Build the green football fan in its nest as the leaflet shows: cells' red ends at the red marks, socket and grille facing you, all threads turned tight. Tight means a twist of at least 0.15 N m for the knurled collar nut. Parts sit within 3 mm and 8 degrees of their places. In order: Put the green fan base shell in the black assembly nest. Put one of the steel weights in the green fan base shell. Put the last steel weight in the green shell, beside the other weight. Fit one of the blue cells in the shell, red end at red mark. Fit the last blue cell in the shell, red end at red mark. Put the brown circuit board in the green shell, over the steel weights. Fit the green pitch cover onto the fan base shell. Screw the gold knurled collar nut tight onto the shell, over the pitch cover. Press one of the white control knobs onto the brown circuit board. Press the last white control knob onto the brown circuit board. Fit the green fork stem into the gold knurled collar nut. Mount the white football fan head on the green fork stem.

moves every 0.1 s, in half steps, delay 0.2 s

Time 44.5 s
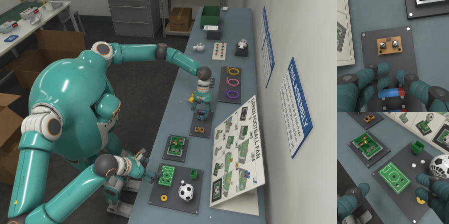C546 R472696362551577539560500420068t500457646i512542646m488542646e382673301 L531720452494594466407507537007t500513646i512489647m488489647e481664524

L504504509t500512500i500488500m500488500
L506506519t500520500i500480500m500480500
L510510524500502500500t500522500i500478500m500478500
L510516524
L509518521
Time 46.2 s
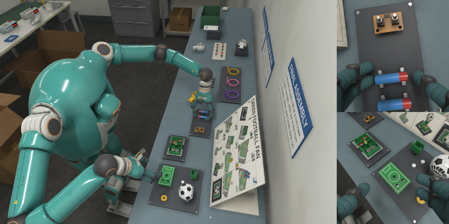C546 R472696362551577539560500420068t500457646i512542646m488542646e382673301 L534727460493594466408507538057t500538646i512464647m488463647e479666526

Lt500495500i500505500m500505500
Lt500495500i500505500m500505500
Lt500497500i500502500m500502500
Lt500494498i500503499m500505499
Lt500490497i500506498m500508498
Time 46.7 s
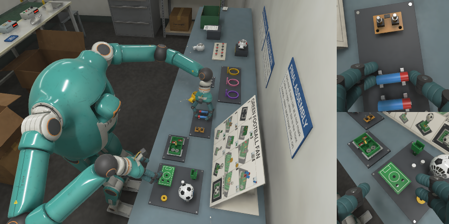C546 R472696362551577539560500420068t500457646i512542646m488542646e382673301 L534727460493594466408507538045t500532646i512471647m488469647e479666526

L500490500t500490497m500509498
L500474498t500489498i500506499m500512498
L486456483m500513497
L461450458i500503500
L444456435i500503500m500514497
L435468423t500491498i500501500m500512498
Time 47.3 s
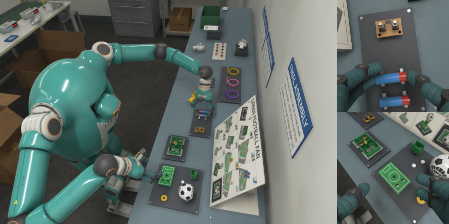C546 R472696362551577539560500420068t500457646i512542646m488542646e382673301 L532721459493594466408507538038t500528645i512478645m488468647e480664527

L430480418t500493498m500511498
L429488416498500500500t500494498i500498500m500510498
L429496416t500495499i500497501m500509499
L427502416t500495499
L433508421m500511498
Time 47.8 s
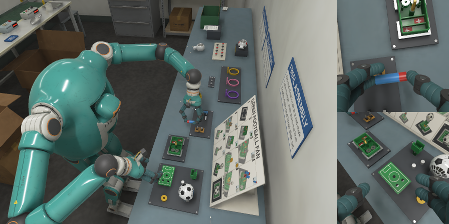C546 R472696362551577539560500420068t500457646i512542646m488542646e382673301 L515714438494594466408507538038t500529645i512480645m488468647e482663522

L440516428t500494499
L453522445
L472522469
L489518488
L497508497
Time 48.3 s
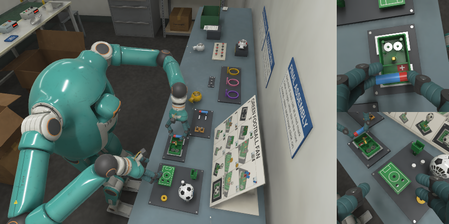C546 R472696362551577539560500420068t500457646i512542646m488542646e382673301 L499717418494594466408507538039t500529646i512477646m488468647e484667510

hold
Lt500494499m500509498
hold
L502500502
L504500501501502504500
L504502501
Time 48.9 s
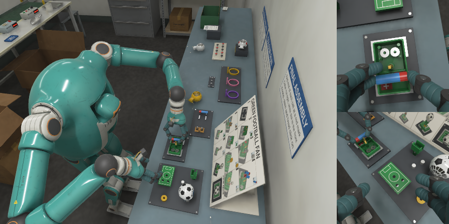C546 R472696362551577539560500420068t500457646i512542646m488542646e382673301 L497719416494594466408507538040t500530646i512477646m488469647e484668509

L502504500
L500508500
L500510500t500494499i500499500m500508499
L500510500
L500510500
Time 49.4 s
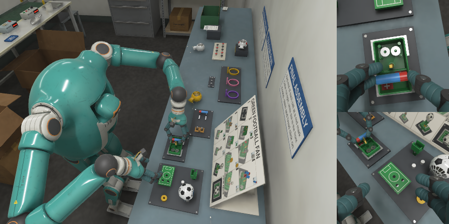C546 R472696362551577539560500420068t500457646i512542646m488542646e382673301 L498720417492594466408506539040t500530646i512477646m488469647e484668508

Lt500495499m500509498
hold
hold
L500502500t500497499m500504499
Lt500499500m500500501
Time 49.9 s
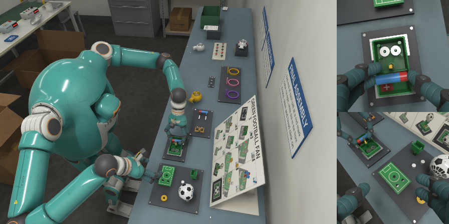C546 R472696362551577539560500420068t500457646i512542646m488542646e382673301 L498722417492594466408506538040t500530646i512476646m488469647e484669508

Lt500501500i500498500m500498500
Lt500503500i500497500m500497500
Lt500504500i500495500m500496500
L500500500t500506500i500491500m500495500
Lt500504500m500498500
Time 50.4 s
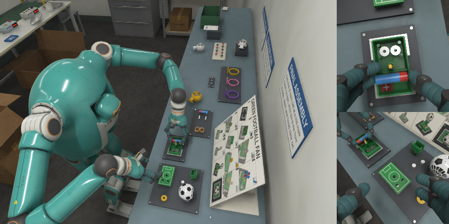C546 R472696362551577539560500420068t500457646i512542646m488542646e382673301 L498722417492594466408506538044t500532646i512475646m488466647e484669508

Li500494501m500501500
hold
hold
L500492500i500499500
L502476500502500500500
L510462498508500498500
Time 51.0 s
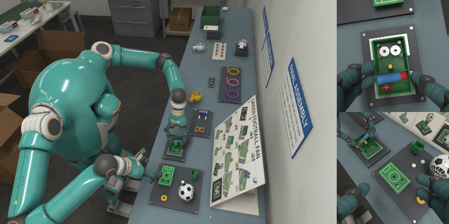C546 R472696362551577539560500420068t500457646i512542646m488542646e382673301 L498722417492594466408506538054t500536646i512466647m488464647e484669508

L525458492520500497500
L538474485528500496500
L543504484531502493500
L536526488525500494500
L519532494514500497500
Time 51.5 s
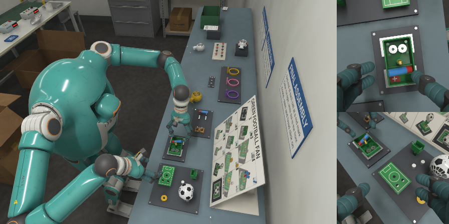C546 R472696362552577539560500420068t500457646i512542646m488542646e382673301 L503714415493597478408502539054t500536646i512465647m488465647e487661500

L508532498
L502528500
L500522500
L498526500
L500532500t500498500
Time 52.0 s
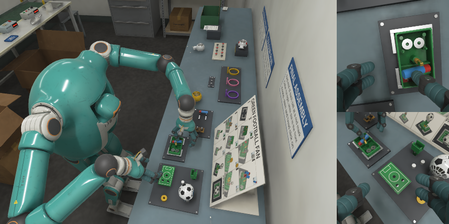C546 R472696362551577539560500420068t500457646i512542646m488542646e382673301 L508721414496599490408500540055t500537646i512465647m488465647e487661490

L502536500t500496500
L502536500t500493500
L504534499t500490501
Lt500488501
Lt500486501
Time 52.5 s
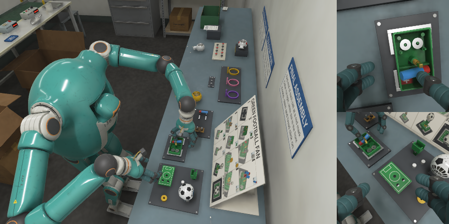C546 R472696363551577539560500420068t500457646i512542646m488542646e382673301 L507723414493599491408497540062t500544645i512465647m488465647e487662489

Lt500485501
Lt500484501
Lt500483501
Lt500483500
Lt500482500
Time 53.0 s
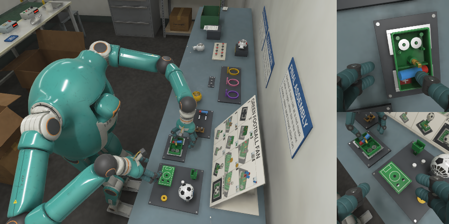C546 R472696363551577539560500420068t500457646i512542646m488542646e382673301 L507723414491599491409495540060t500542645i512465647m488465647e487663489

Lt500482499
Lt500482499
Lt500481499
hold
Lt500481499
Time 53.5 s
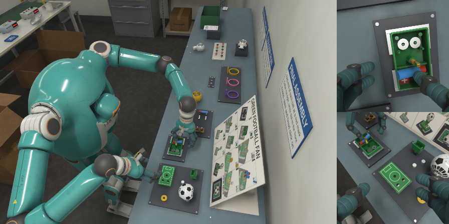C546 R472696363551577539560500420068t500457646i512542646m488542646e382673301 L506723414491599491409495541057t500539646i512465647m488465647e487662489

hold
Lt500481498
hold
Lt500481498
hold
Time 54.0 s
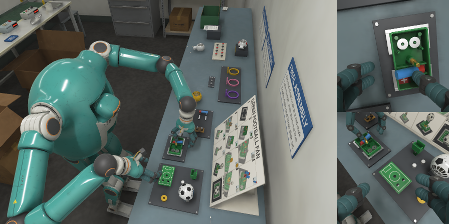C546 R472696363552576539560500420068t500457646i512542646m488542646e382673301 L506723414491599491409495541055t500537646i512465647m488465647e487662489

hold
Lt500481498
hold
hold
L510518498
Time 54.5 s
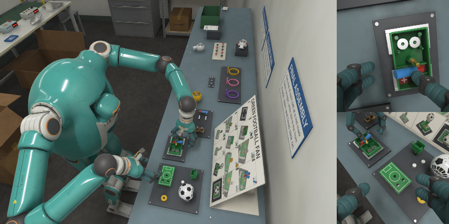C546 R472696363552576539560500420068t500457646i512542646m488542646e382673301 L506723414491599491409496541054t500536645i512465647m488465647e487662489

L511504495
L518492490505498487500
L522484487511498485500t500488498
L520494487511498487500t500493499
L515512493506498492500t500498499
L510526498t500502500
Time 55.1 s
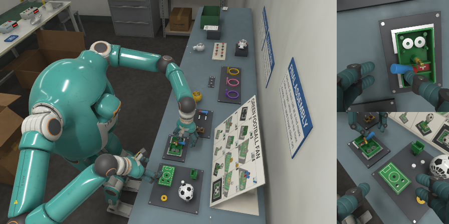C546 R472696362552576539560500420068t500457646i512542646m488542646e382673301 L509720413497600496408498540043t500524645i512465647m488465647e488660486

L504534501501500498500t500507502
L496536501t500513503
L492534500t500519505
L488534501t500524505
L486532501t500530506
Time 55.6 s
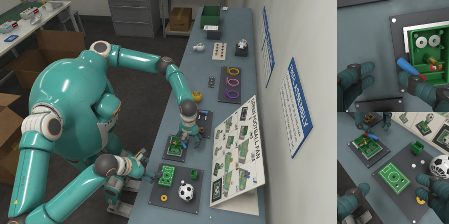C546 R473696362552576539560500420068t500457646i512542646m488542646e382673301 L513722412501600499408501539033t500515641i512465647m488465647e487659482

L482528502t500534506
L480528503t500537505
Lt500541504
Lt500544503
Lt500547502
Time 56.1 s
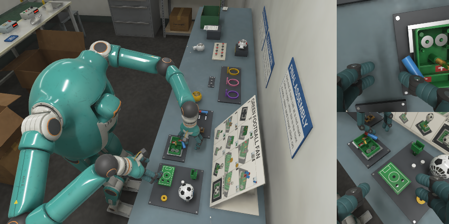C546 R473696362551577539560500420068t500457646i512542646m488542646e382673301 L514724412501600499408501539035t500517641i512465647m488465647e487660482

Lt500550502
Lt500550501
Lt500550501
Lt500549500
Lt500550500
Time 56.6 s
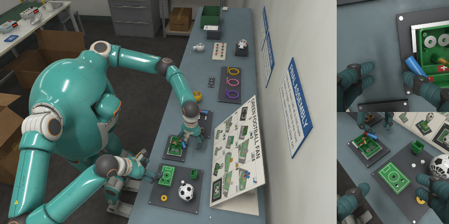C546 R473697362551577539560500420068t500457646i512542646m488542646e382673301 L515724412501600499408501539040t500522642i512465647m488465647e487660481

Lt500550499
hold
hold
hold
hold
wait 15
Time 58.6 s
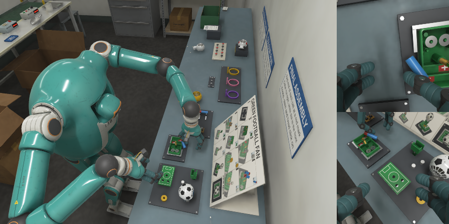C546 R473697362551577539560500420068t500457646i512542646m488542646e382673301 L515724412501600499408501539042t500524643i512465647m488465647e487660481

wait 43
L476526503
L487518499
L503508495t500534498
L505498495
L505494495t500524497
L507494496t500518498
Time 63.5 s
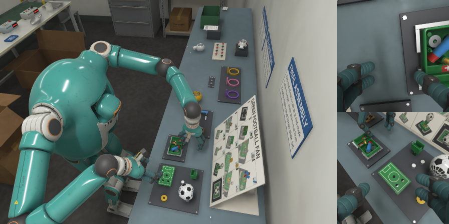C546 R473696362551577539560500420068t500457646i512542646m488542646e382673301 L517724411500600499408500539061t500543646i512465647m488465647e486660479

L510504500t500511499
L513514501t500503500
L513520503t500496500
L515522503t500490501
L519524504t500482501
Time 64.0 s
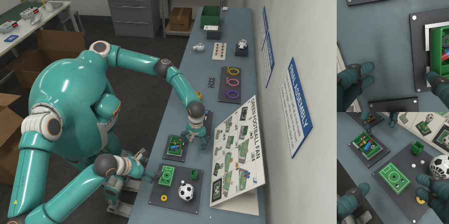C546 R472696362552576539560500420068t500457646i512542646m488542646e382673301 L520723410500600500408500539077t500559645i512465647m488465647e486659476

L522524505t500482500
L522520507t500486500
L520516508
L520512506t500497500
L517508504
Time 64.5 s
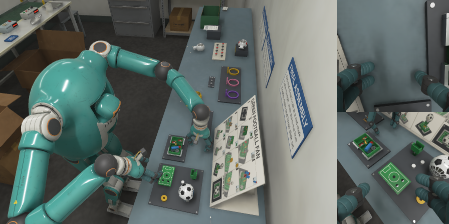C546 R472696362552576539560500420068t500457646i512542646m488542646e382673301 L526728411500600499408500540057t500539646i512465647m488465647e485661473

L511504504
hold
hold
L500502500
hold
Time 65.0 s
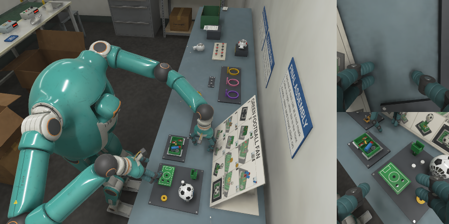C546 R472696362552576539560500420068t500457646i512542646m488542646e382673301 L530729413500600499408500539054t500536646i512465647m488465647e484661471

L500498500t500496500i500504500m500505500
L498482500t500488500i500512500m500513500
L496460499t500488500i500512500
L489430498t500487500i500512500m500513500
L477410497t500497499i500501499m500502499
L458410497t500489497i500508498m500509497
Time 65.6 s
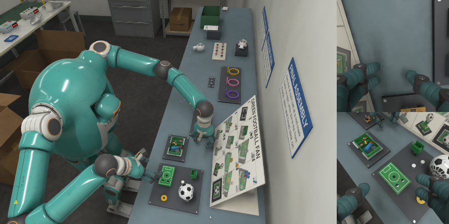C546 R472696362552576539560500420068t500457646i512542646m488542646e382673301 L529723412500600499408501539034t500526646i512475647m488475647e485658473

L439422495500504500500t500496500i500504500m500505500e510472533
L425444495496524499500m500504500
L416468493491546496500t500499501i500503501m500502501
L410500494484566493500t500492497i500506498m500506498
L410528494480580494500t500480491i500515494m500515494
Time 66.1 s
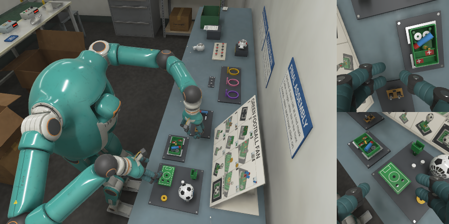C546 R472696362552576539560500420068t500457646i512542646m488542646e382673301 L514702411502600497414503550019t500518645i512481646m488483646e488649482

L427560494481576498500t500501500i500501500m500499500
L448578496482566500500t500507503
L470572497488540503500m500492503
L487554499494518501500
L498530498m500499501
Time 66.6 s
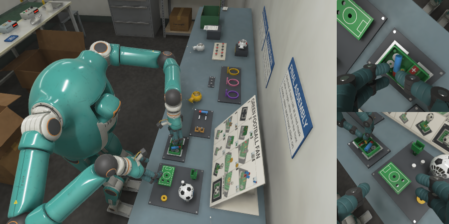C546 R472696362551576539560500420068t500457646i512542646m488542646e382673301 L495715409498598479461518590011t500514644i512486646m488486646e488659494

hold
L500500500
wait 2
L500504500
L500508500500502502500
L500512500
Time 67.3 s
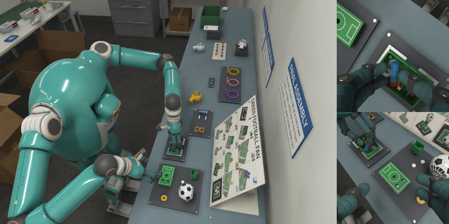C546 R472696362551577539560500420068t500457646i512542646m488542646e382673301 L495720409497598478465520591016t500517645i512485646m488484647e487663496

L500512500
L500512500
L500510500
L500510500
L500510500
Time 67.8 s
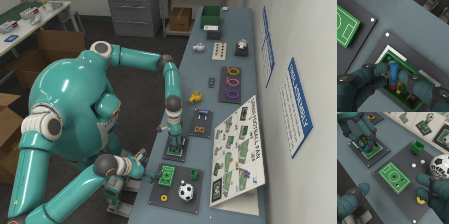C546 R472696362551577539560500420068t500457646i512542646m488542646e382673301 L495723409496598478465519592016t500517645i512485646m488484647e487664495

L500508500
hold
hold
hold
L500500500500500498500t500495500i500504500m500505500
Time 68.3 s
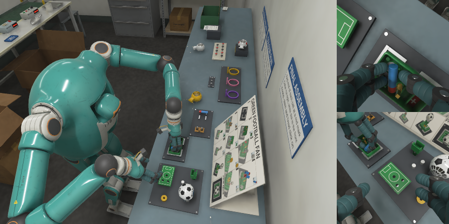C546 R472696362551576539560500420068t500457646i512542646m488542646e382673301 L495725409496598478465519592016t500517645i512485646m488484647e486665495

L502502502
Lt500495500i500504500m500506500
Lt500501500i500499500m500503500
L500498500t500497499i500502499m500503499
L500496500t500493497i500505498m500505497
L500490500t500490496i500507498m500507497
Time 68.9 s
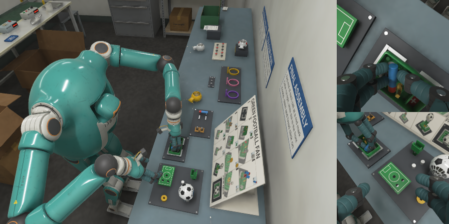C546 R472696362551576539560500420068t500457646i512542646m488542646e382673301 L495725409497597478465520592011t500515646i512486647m488488647e486665496

L500486500m500506497
L500482500i500507498
L500480500t500494498m500502500
L500476500t500496499m500500501
L500474500t500498500i500503499m500501500
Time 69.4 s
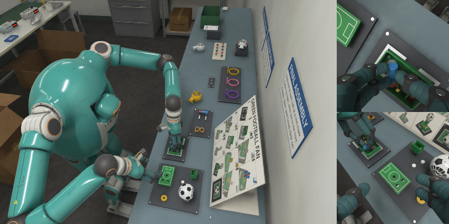C546 R472696362551576539560500420068t500457646i512542646m488542646e382673301 L495721409497598478465520592004t500511644i512487647m488492645e487664496

L500476500t500498500i500502500m500503499
L500482500t500500502i500501502m500503501
L500492500t500500502
Lt500499502i500502501m500502501
Lt500501500i500500499m500500499
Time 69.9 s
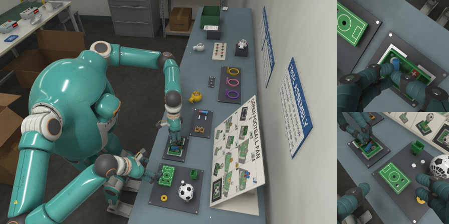C546 R472696362551577539560500420068t500457646i512542646m488542646e382673301 L495715409497597478465520592000t500506644i512493646m488494646e487661496

L500504500498500498500t500502500i500498500m500498500
L500510500495498497500t500506500i500494500m500494500
L500516500495498497500t500509501i500491501m500491501
L498520500495498497500t500508500m500491500
L500518500493498497500i500495500m500494500
L500516500493498497500
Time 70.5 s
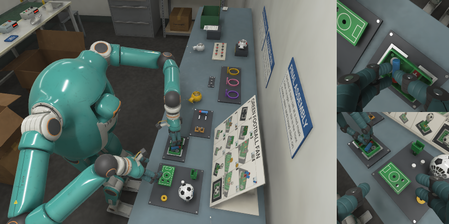C546 R472696362551577539560500420068t500457646i512542646m488542646e382673301 L495717409499597476465523591004t500511645i512490646m488490646e487662497

L500510500495498497500t500501500
Li500499500
hold
hold
L500502500
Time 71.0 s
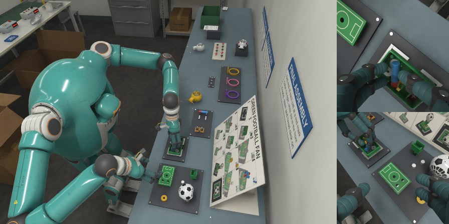C546 R472696362551577539560500420068t500457646i512542646m488542646e382673301 L495721409502596471464527589015t500516645i512485646m488485646e486665500

L502506500502500500500
L502510500
L502510500
L500512500
L500510500
L498510500
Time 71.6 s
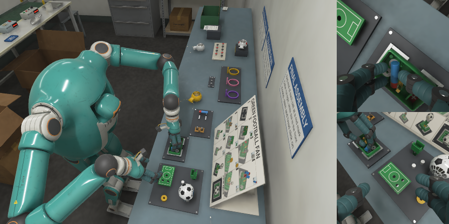C546 R472696362551577539560500420068t500457646i512542646m488542646e382673301 L495723409502596472464527589015t500516645i512484646m488485646e486665499

L500508500
L500508500
L500506500
L500504500
L500502500t500501500
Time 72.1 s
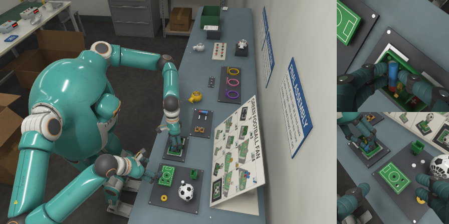C546 R472696362551577539560500420068t500457646i512542646m488542646e382673301 L495725409502596472464527589015t500516645i512484646m488485646e486666499

hold
hold
Lt500496500i500505500m500505500
hold
hold
Lt500499499i500501499m500501499
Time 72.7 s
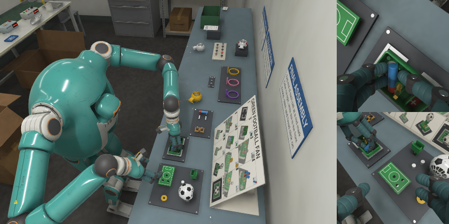C546 R472696362551577539560500420068t500457646i512542646m488542646e382673301 L495725409502596472464526589012t500515645i512486647m488486647e486667499

Lt500495498i500504498m500503498
Lt500492496i500506497m500506497
Lt500491496i500507497m500507497
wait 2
L500498500
L500496500
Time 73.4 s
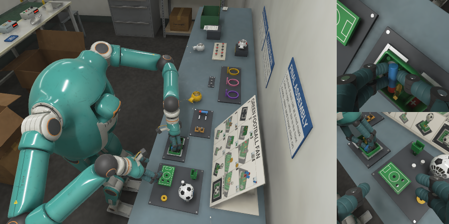C546 R472696362551576539560500420068t500457646i512542646m488542646e382673301 L495726409502596472464527589009t500514645i512487646m488488646e486667499

L502494500
L502492498t500495498i500505499m500504499
L500492500
L500490500
L500488500
L500486500
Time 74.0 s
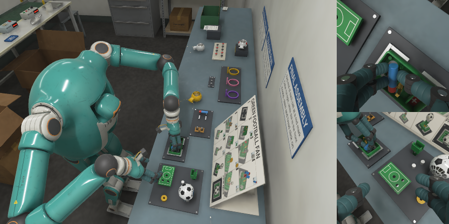C546 R472696362551577539560500420068t500457646i512542646m488542646e382673301 L495724409502596472464527589010t500514645i512487647m488487646e486666499

hold
hold
hold
L500482500
L500464500500496500500
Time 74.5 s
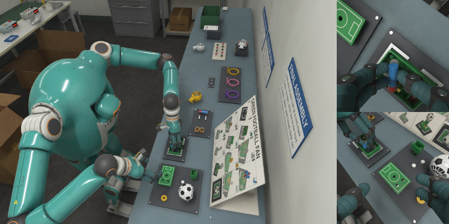C546 R472696362551577539560500420068t500457646i512542646m488542646e382673301 L495722409502596472464527589009t500514645i512487647m488488646e486665499

L503454505504486499500
L509456512508474500500
L522460526513448503500
L534468539517424504500
L544476549518414506500
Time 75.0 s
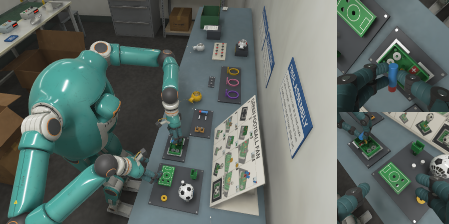C546 R472696362551576539560500420068t500457646i512542646m488542646e382673301 L498711412507597479445522581009t500514645i512487647m488488646e488658499

L550484556514412507500
L551492560510412508500
L553496562508408508500
L554502564506408507500
L554504566505410505500
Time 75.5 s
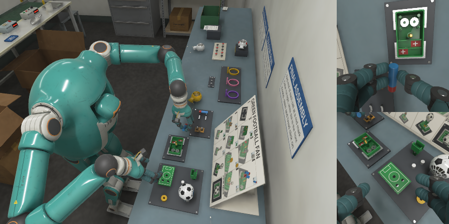C546 R472696362551577539560500420068t500457646i512542646m488542646e382673301 L509707426509600497403510524009t500514645i512487647m488488646e488653500

L554508566505412505500
L556512563505414505500
L556518563503414505500
L554520564503414505500
L553528562504414507500
